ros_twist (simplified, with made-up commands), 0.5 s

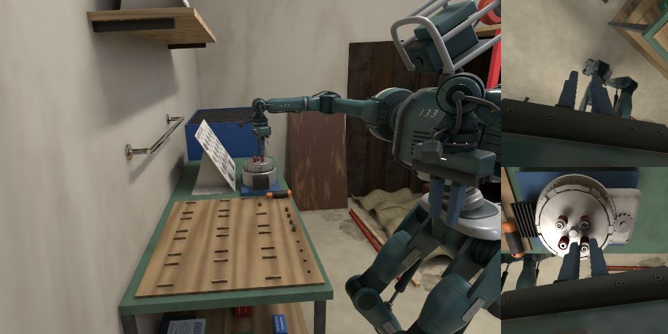R 453 -564 153, -1 1 -100, 12 -99 -1, 16. L 298 361 266, -1 0 -100, 30 -95 -1, 21. Base. Camera 703 823 536, -13 -94 -30, -99 16 -5

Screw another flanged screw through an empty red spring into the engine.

right_twist: {linear: {x: 0.000, y: 0.000, z: -0.002}, angular: {x: 0.01, y: -0.01, z: 1.08}}
right_gripper: {position: 0.031}
left_twist: {linear: {x: 0.000, y: 0.000, z: 0.000}, angular: {x: 0.00, y: 0.00, z: 0.00}}
left_gripper: {position: 0.021}
cmd_vel: {linear: {x: 0.000, y: 0.000}, angular: {z: 0.000}}
